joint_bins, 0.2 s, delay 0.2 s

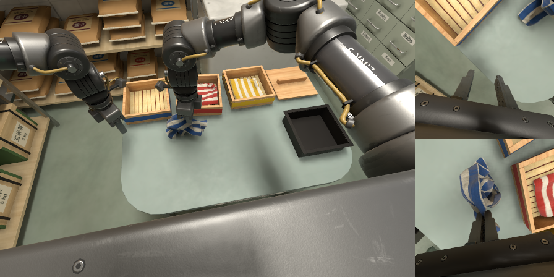R joints 92 0 -111 83 -69 4 100, 515 -20 123, 0 0 -100, 96 -29 0, 4. L joints 96 27 -118 96 -64 2 104, 531 225 122, 0 0 -100, -82 -57 0, 41. Torso joints 803. Camera 115 -12 681, 48 -9 -87, -18 -98 0

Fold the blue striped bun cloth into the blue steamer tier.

141 132 123 142 133 136 144 5 128 128 128 128 128 128 128 96 128
